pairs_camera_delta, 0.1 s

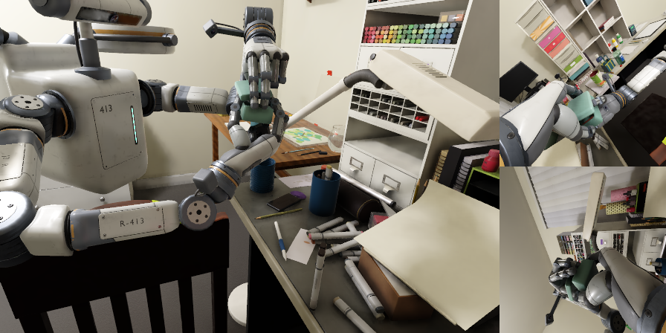R 12 -117 519, -4 -96 29, 99 0 11, 39, tips 13 17 124, 23 70 124, 6 72 125, -10 42 56, -22 42 51. L 12 -113 524, 0 100 5, -9 -5 99, 64, tips 15 -12 124, 23 -93 128, 6 -88 125, -10 -43 55, -22 -42 50. Camera 1247, 3 -92 -39

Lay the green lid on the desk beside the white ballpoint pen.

R: position x=+0 y=-7 z=+0 rotation rx=+0.2 ry=+0.1 rz=-0.3 grip=-20 thumb thumb_x=+4 thumb_y=+30 thumb_z=-7 index index_x=-1 index_y=-11 index_z=-2 middle middle_x=+0 middle_y=-13 middle_z=-3 ring ring_x=+0 ring_y=+0 ring_z=+0 little little_x=+1 little_y=-1 little_z=+0 | L: position x=-2 y=+8 z=+1 rotation rx=+0.5 ry=+0.1 rz=+0.4 grip=-16 thumb thumb_x=+2 thumb_y=-24 thumb_z=-3 index index_x=+0 index_y=+8 index_z=+1 middle middle_x=+0 middle_y=+16 middle_z=-3 ring ring_x=+0 ring_y=+0 ring_z=+0 little little_x=+0 little_y=+0 little_z=+0
